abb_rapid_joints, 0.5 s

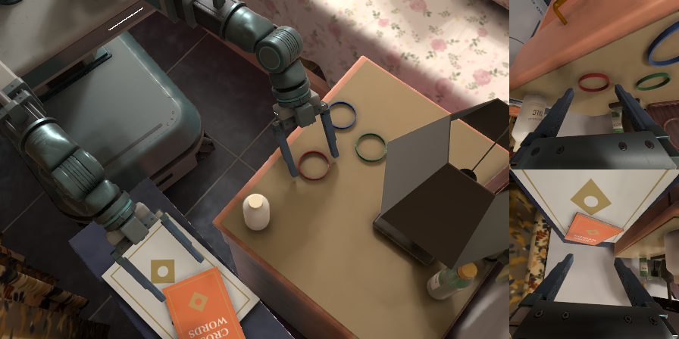R joints -7 2 29 0 -32 0, 678 -89 82, 84 11 -53, -13 99 0, 80. L joints 14 19 50 21 -56 -34, 653 250 24, 62 -14 -77, 23 97 0, 80. Torso joints 319. Camera 917 -79 1019, -30 21 -93, 64 77 -3
T_ROB_R: MoveAbsJ [-7.4,2.1,28.6,-0.2,-32.0,0.3], vmax, fine, tool0;
T_ROB_R: g_MoveTo 80.0;
T_ROB_L: MoveAbsJ [14.1,19.2,50.1,20.6,-55.7,-33.8], vmax, fine, tool0;
T_ROB_L: g_MoveTo 80.0;
Set_torso [319.2];

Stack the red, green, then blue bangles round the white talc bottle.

T_ROB_L: MoveAbsJ [13.7,24.1,54.9,18.8,-57.6,-32.4], vmax, fine, tool0;
T_ROB_L: g_MoveTo 55.0;
